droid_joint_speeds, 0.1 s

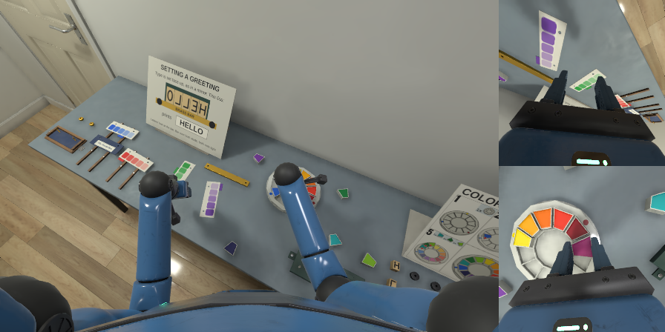R joints -16 4 96 -23 -99 -94, 474 -189 55, 11 -37 -92, -96 -29 0, 36. L joints 3 -6 118 0 -90 4, 467 236 109, 36 2 -93, -11 99 -2, 53. Torso joints 735. Base. Head 0 57. Camera 100 0 848, 54 0 -84, 0 -100 0

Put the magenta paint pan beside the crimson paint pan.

[0.02, 0.00, -0.12, 0.01, 0.12, 0.03, 0.73, 0.00, 0.00, 0.00, 0.00, 0.00, 0.00, 0.44, 0.000, 0.000, 0.000, 0.00, 0.00, 0.00]
